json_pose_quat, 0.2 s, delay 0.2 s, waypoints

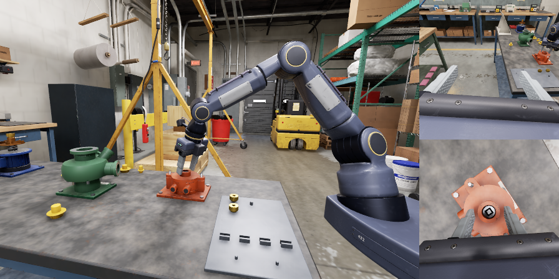R 556 -440 920, 16 -27 -95, -85 -53 0, 52. L 275 298 1201, 84 -48 -24, -51 -86 -7, 110. Base. Camera 682 234 1145, -30 -94 -17, -95 30 2
{"right": {"position": [0.556, -0.440, 0.920], "rotation": [0.078, 0.863, -0.478, 0.139], "gripper": 0.052}, "left": {"position": [0.275, 0.298, 1.201], "rotation": [0.135, 0.754, -0.231, 0.600], "gripper": 0.110}, "base": [0.000, 0.000, 0.000]}

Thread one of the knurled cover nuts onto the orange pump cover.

{"right": {"position": [0.500, -0.387, 0.945], "rotation": [0.026, 0.988, -0.123, 0.090], "gripper": 0.042}, "left": {"position": [0.274, 0.298, 1.201], "rotation": [0.135, 0.753, -0.231, 0.601]}, "base": [0.000, 0.000, 0.001]}
